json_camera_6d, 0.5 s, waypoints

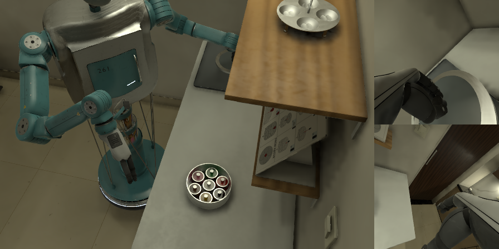R -194 127 1092, 2 63 78, 47 68 -56, 96, tips 15 -12 123, 21 106 124, 4 106 125. L 251 -352 1817, 3 58 81, -24 79 -56, 15, tips 15 -31 124, 20 -60 125, 4 -61 125. Base. Camera 1319, -2 -63 -78
{"right": {"position": [-0.194, 0.127, 1.092], "rotation": [0.882, -0.377, 0.283, 0.471, 0.682, -0.559], "gripper": 0.096, "thumb": [0.015, -0.012, 0.123], "index": [0.021, 0.106, 0.124], "middle": [0.004, 0.106, 0.125]}, "left": {"position": [0.251, -0.352, 1.817], "rotation": [0.969, 0.181, -0.166, -0.244, 0.792, -0.560], "gripper": 0.015, "thumb": [0.015, -0.031, 0.124], "index": [0.020, -0.060, 0.125], "middle": [0.004, -0.061, 0.125]}, "base": [0.000, 0.000, 0.000]}

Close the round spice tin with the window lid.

{"right": {"position": [-0.195, 0.128, 1.092], "rotation": [0.882, -0.377, 0.283, 0.471, 0.682, -0.559], "gripper": 0.096, "thumb": [0.015, -0.012, 0.123], "index": [0.021, 0.106, 0.124], "middle": [0.004, 0.106, 0.125]}, "left": {"position": [0.207, -0.202, 1.698], "rotation": [0.698, 0.553, -0.456, -0.715, 0.581, -0.389], "gripper": 0.000, "thumb": [0.018, -0.054, 0.115], "index": [0.020, -0.043, 0.119], "middle": [0.005, -0.053, 0.121]}, "base": [0.000, 0.000, 0.000]}
